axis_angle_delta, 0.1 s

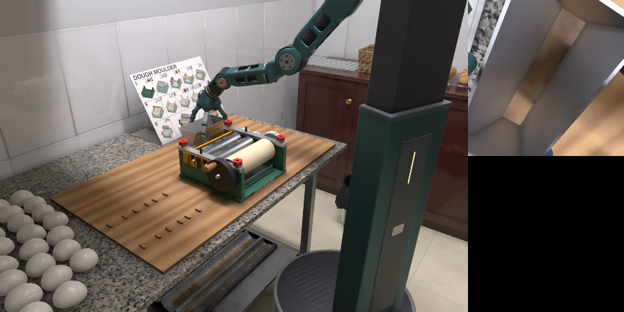R 546 297 57, 12 6 -99, -90 -41 -14, 148, tips 0 -83 153, 72 41 152, -72 41 152. Base. Camera -781 876 644, 79 -42 -44, -47 -88 -1

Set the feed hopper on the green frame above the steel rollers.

position: 0.0 0.0 0.0; rotation: 0.52 -0.28 0.81 0.1; gripper: 14.1; thumb: 0.0 0.5 0.0; index: -0.5 -0.3 0.0; middle: 0.5 -0.3 0.0
base: 0.0 0.0 0.0
